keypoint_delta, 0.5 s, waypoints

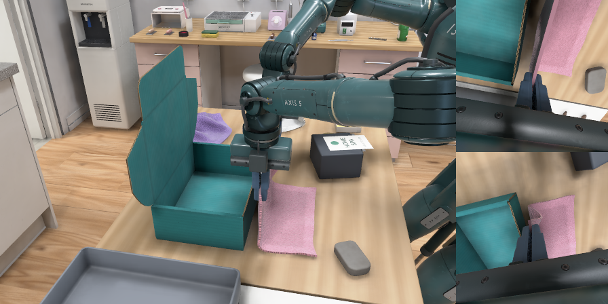R 96 475 872, -1 100 -1, 97 1 -22, 3. L 51 484 674, 0 100 -1, 97 0 -22, 3. Base. Camera 1411, -2 50 87, 100 3 0

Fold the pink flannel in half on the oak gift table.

R494506503505500501496500503 L494506502495500500504500497 B500500500
